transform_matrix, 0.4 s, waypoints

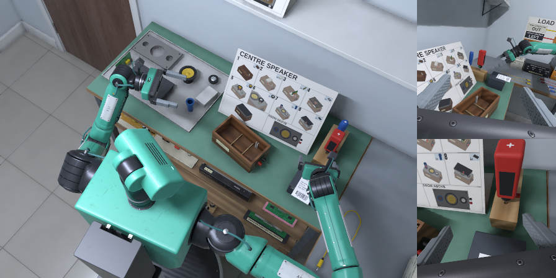R 496 -440 171, 75 14 -65, 19 -98 0, 110. L 479 99 322, 19 -98 -8, -98 -19 -1, 110. Base. Camera -238 -324 1506, 43 19 -88, 41 -91 1
right matrix: 0.635 0.192 0.748 0.496 0.127 -0.981 0.143 -0.440 0.762 0.004 -0.648 0.171; gripper: 0.110
left matrix: 0.005 -0.983 0.186 0.479 -0.079 -0.185 -0.979 0.099 0.997 -0.010 -0.079 0.322; gripper: 0.110
base: 0.000 0.000 0.000

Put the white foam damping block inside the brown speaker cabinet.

right matrix: 0.635 0.192 0.748 0.496 0.127 -0.981 0.143 -0.440 0.762 0.004 -0.648 0.172
left matrix: 0.293 -0.953 0.073 0.504 -0.353 -0.178 -0.918 0.001 0.889 0.243 -0.389 0.293
